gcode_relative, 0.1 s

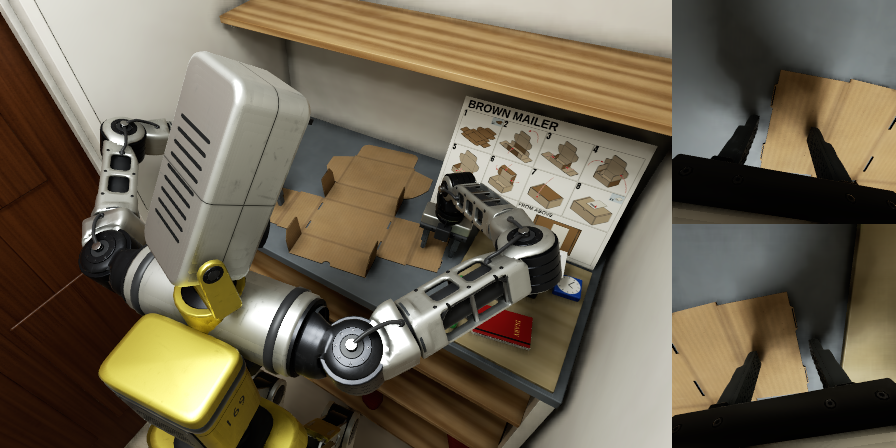R 508 -247 16, 0 9 -100, 0 -100 -9, 60. L 508 237 16, 0 -10 -99, 0 -99 10, 60. Base. Camera -193 -334 838, 60 32 -73, 41 -91 -5

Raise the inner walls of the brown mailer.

T1 G91 G1 X0.4 Y1.8 Z0.3 A0.0 B0.0 C0.0 S60.1
T2 G91 G1 X-0.2 Y-2.5 Z0.2 A0.0 B0.0 C0.0 S60.1
